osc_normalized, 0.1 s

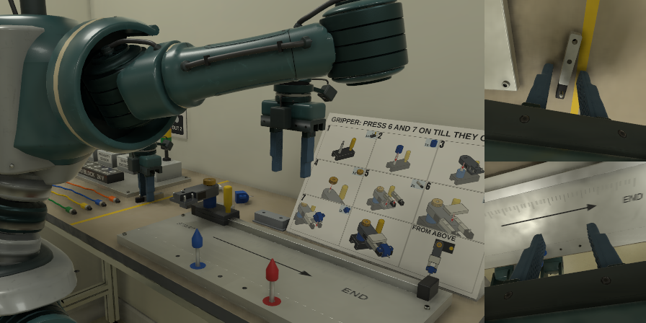R 358 -268 182, -1 0 -100, 3 -100 0, 55. L 403 277 -5, 0 0 -100, -14 -99 0, 32. Base. Camera -284 -775 388, 69 68 -23, 70 -71 0

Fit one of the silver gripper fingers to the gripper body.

[0.000, 0.000, 0.000, 0.000, 0.000, 0.000, 0.01, 0.000, 0.000, 0.000, 0.000, 0.000, 0.000, 0.99, 0.000, 0.000, 0.000]
